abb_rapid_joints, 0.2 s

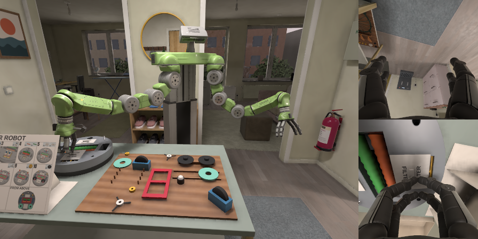R joints 77 55 18 35 129 127 80, 190 -819 105, -6 -15 -99, 91 -41 0, 0, tips 18 -8 146, 18 7 145, -18 8 145, -18 -7 145. L joints 37 15 30 75 153 132 -6, 550 455 34, 41 -14 -90, 32 95 0, 126, tips 18 74 147, 18 -74 147, -18 -74 147, -18 74 147. Torso joints 603. Base. Camera 1118 -730 506, -82 48 -31, 51 86 -1
T_ROB_R: MoveAbsJ [77.3,54.7,18.5,35.5,129.0,127.2,80.2], vmax, fine, tool0;
T_ROB_R: g_MoveTo 0.0;
T_ROB_R: Set_thumb [18.3,-8.2,145.5];
T_ROB_R: Set_index [18.4,6.9,144.9];
T_ROB_R: Set_middle [-18.4,7.7,145.3];
T_ROB_R: Set_ring [-18.4,-7.0,145.4];
T_ROB_L: MoveAbsJ [37.3,15.4,29.8,75.2,153.2,131.7,-6.0], vmax, fine, tool0;
T_ROB_L: g_MoveTo 126.1;
T_ROB_L: Set_thumb [18.4,74.0,146.6];
T_ROB_L: Set_index [18.4,-74.0,146.6];
T_ROB_L: Set_middle [-18.4,-74.0,146.6];
T_ROB_L: Set_ring [-18.4,74.1,146.5];
Set_torso [602.7];
Set_base [0.0,0.0,0.0];

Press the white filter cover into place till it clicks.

T_ROB_R: MoveAbsJ [77.2,54.2,19.1,35.8,128.6,127.8,79.9], vmax, fine, tool0;
T_ROB_R: g_MoveTo 5.1;
T_ROB_R: Set_thumb [18.3,-10.4,146.9];
T_ROB_R: Set_index [18.4,10.9,146.2];
T_ROB_R: Set_middle [-18.4,10.8,146.5];
T_ROB_R: Set_ring [-18.4,-10.1,146.6];
